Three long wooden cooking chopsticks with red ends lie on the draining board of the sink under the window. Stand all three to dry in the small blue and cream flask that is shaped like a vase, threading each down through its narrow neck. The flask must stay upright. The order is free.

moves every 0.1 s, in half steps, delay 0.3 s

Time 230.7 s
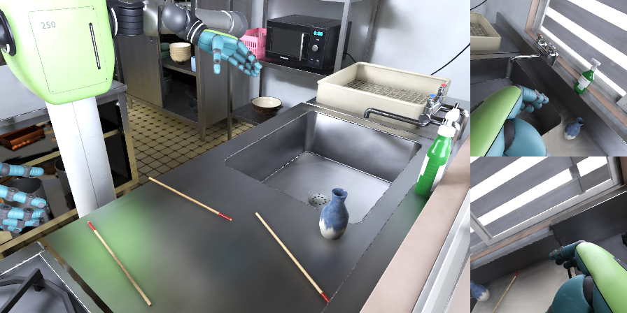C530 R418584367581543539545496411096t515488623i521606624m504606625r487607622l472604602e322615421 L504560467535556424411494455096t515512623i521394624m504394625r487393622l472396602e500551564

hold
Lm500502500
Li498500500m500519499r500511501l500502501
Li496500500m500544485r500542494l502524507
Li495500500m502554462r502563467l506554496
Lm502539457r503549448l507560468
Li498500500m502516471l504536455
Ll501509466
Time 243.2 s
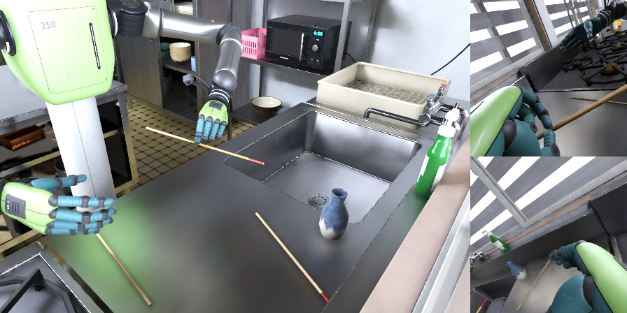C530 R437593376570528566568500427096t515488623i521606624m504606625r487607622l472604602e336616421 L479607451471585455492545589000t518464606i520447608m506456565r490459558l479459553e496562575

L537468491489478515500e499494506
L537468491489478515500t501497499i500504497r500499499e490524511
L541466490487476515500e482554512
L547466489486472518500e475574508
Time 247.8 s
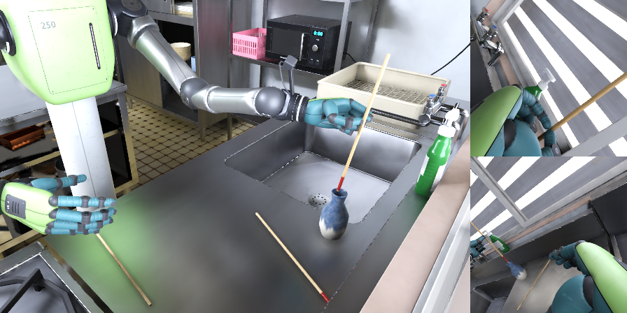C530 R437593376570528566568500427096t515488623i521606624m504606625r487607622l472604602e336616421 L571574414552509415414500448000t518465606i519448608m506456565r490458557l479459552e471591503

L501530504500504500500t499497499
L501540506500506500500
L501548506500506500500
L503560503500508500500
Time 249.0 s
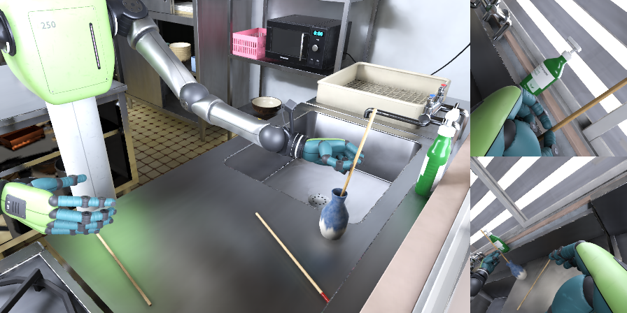C530 R437593376570528566568500427096t515488623i521606624m504606625r487607622l472604602e336616421 L571603415539507408408500461000t517465607i519448607m506456565r490458557l479459552e469596506

L498508500e489500490
L500500500500500500500e498500499
L500500500
hold
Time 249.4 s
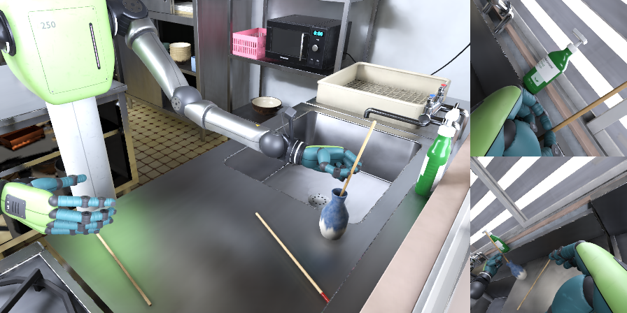C530 R437593376570528566568500427096t515488623i521606624m504606625r487607622l472604602e336616421 L571607415537508408407500463000t518465607i520449606m506456565r490458557l479459552e464597501

hold
hold
Lt500497499i500501500
Lt501500500i500501500
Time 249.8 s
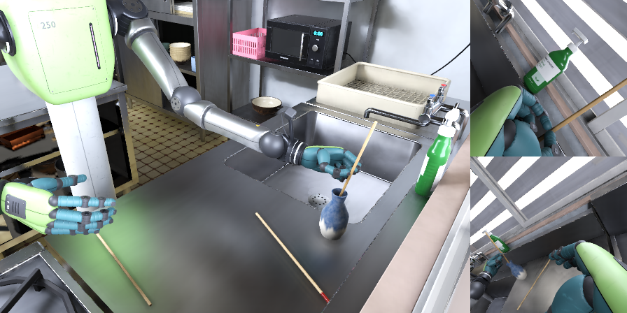C530 R437593376570528566568500427096t515488623i521606624m504606625r487607622l472604602e336616421 L571607415537508407407500463000t518465607i520449606m506456565r490458557l479459552e464597501

Lt500501500i500499500
Lt500502500i500498500
Lt500503500i500497500
Lt500507501i499489501m500501503r500500503l500501502
Lt500504499i498490501m500502504r500501504
Lt500501499i499492501m500501507l500501505
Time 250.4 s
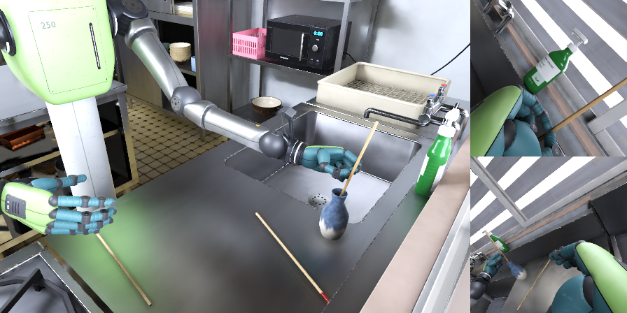C530 R437593376570528566568500427096t515488623i521606624m504606625r487607622l472604602e336616421 L571607415537508407407500463000t518467607i520448606m506456565r490458557l479459552e464597501

Li499497501m500500506r500500502
Lr500500502l501501504
Lr500500502l501500502
Lm500499501r500500502
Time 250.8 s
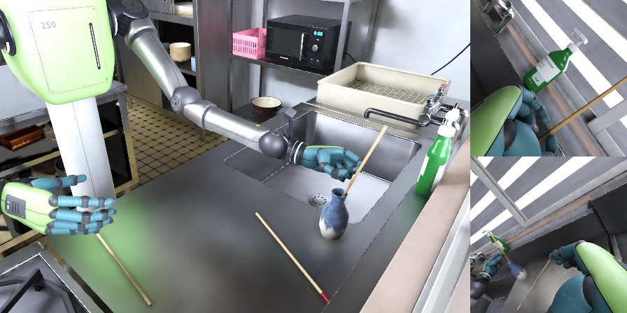C530 R437593376570528566568500427096t515488623i521606624m504606625r487607622l472604602e336616421 L571607415537508407407500463009t518471607i518438607m506457569r490459561l478460555e464597501

L499500502r500500502l500500501
L496500509m500500501r500500502
L494500518
L493500524r500501501
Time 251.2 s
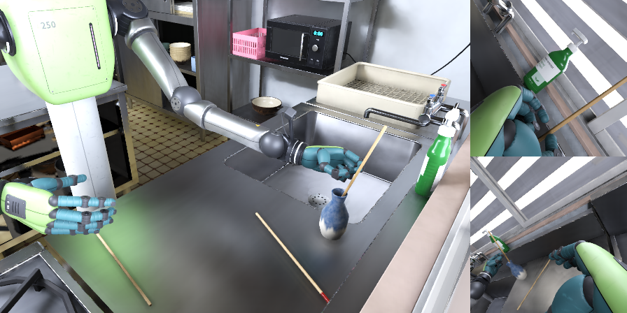C530 R437593376570528566568500427096t515488623i521606624m504606625r487607622l472604602e336616421 L571607415537508407407500463009t518470606i518437608m506457573r490459564l479461559e464597501

L492502525502500501500e502532543
L489502523504500501500
L487502522504500501500
L483504533507500504500
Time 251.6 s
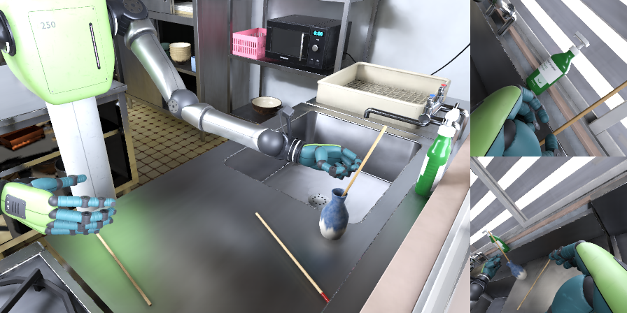C530 R437593376570528566568500427096t515488623i521606624m504606625r487607622l472604602e336616421 L570607419537508408407500463009t518470606i518437608m506457574r490460566l478461560e462602506

L476506545514500507500
L467508549521500509500
L462510546528500514500e522514583
L458514541532500515500e523504571
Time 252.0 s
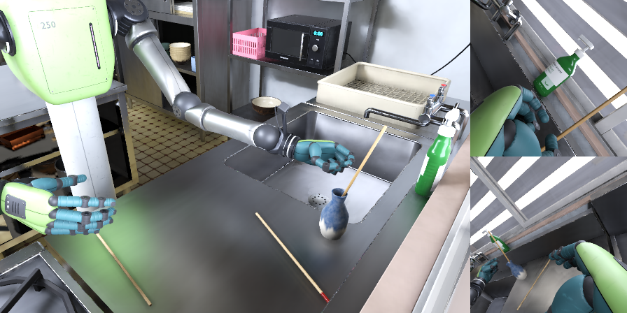C530 R437593376570528566568500427096t515488623i521606624m504606625r487607622l472604602e336616421 L567607424538512408407500462009t518470606i518437608m506457574r490460566l478461560e463607514

L455518536534500514500e517502552
L451520528535500516500e508500535
L449520520535498516500e506500517
L451522512534498514500
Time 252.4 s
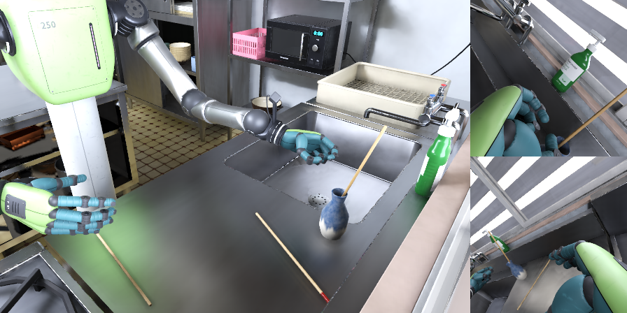C530 R437593376570528566568500427096t515488623i521606624m504606625r487607622l472604602e336616420 L559610434536533413408499461009t518470606i518437608m506457574r490460566l478461560e467610531

L451524503534498514500
L452526495534498514500
L452526487536500514500
L455528482537500516500
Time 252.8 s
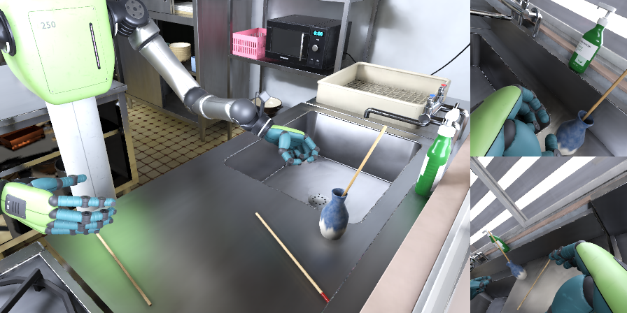C530 R437593376570528566568500427096t515488623i521606624m504606625r487607622l472604602e336616421 L546617439531561427408499460009t518470606i518437608m506457574r490460566l478461560e468611535

L456530480535498516500
L456534478534498514500
L459536477536498514500
L463538476536500514500e498474441
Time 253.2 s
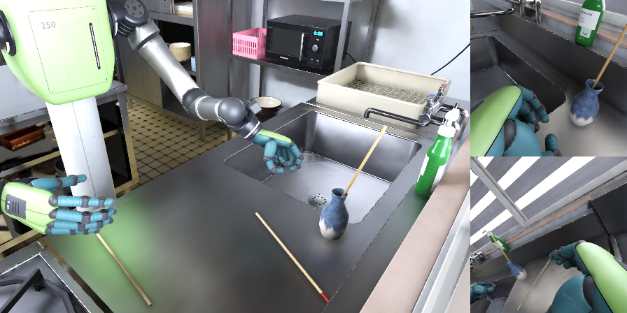C530 R437593376570528566568500427096t515488623i521606624m504606625r487607622l472604602e336616421 L535624437523581446409499459009t518470606i518437608m506457574r490460566l478461560e467609526

L465540475534500514500
L471544480534498514500
L475550481534498514500
L482552484532498513500
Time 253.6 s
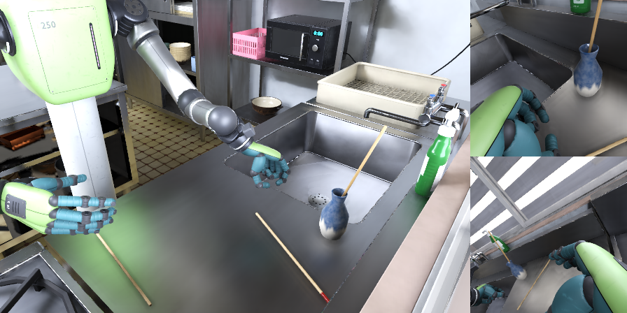C530 R437593376570528566568500427096t515488623i521606624m504606625r487607622l472604602e336616421 L526632433514594469409500458009t518470606i518437608m506457574r490460566l478461560e466604513

L487554487526498512500
L492548492518500508500
L497536497509500504500
L500520500504500501500
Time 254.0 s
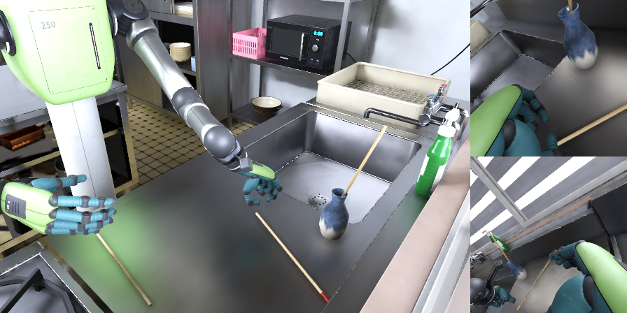C530 R437593376570528566568500427096t515488623i521606624m504606625r487607622l472604602e336616421 L521644430504600493410500456009t518470606i518437608m506457574r490460566l478461560e463597500

hold
hold
L500500500
hold
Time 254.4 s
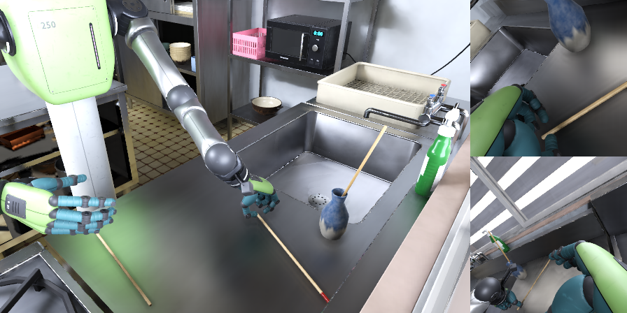C530 R437593376570528566568500427096t515488623i521606624m504606625r487607622l472604602e336616420 L520650430501600500410500456009t518470606i518437608m506457574r490460566l478461560e461595496

L500504500
L498506500500500502500
L498508500
L500510500
L500510500
